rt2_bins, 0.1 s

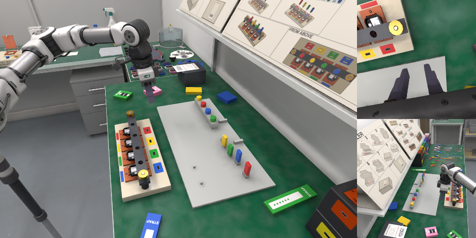R 698 107 113, 10 0 -100, 2 100 0, 31. Base. Camera 601 -566 506, 23 77 -59, 95 -30 -2

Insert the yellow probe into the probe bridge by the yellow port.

0 149 132 125 128 121 130 183 128 128 128
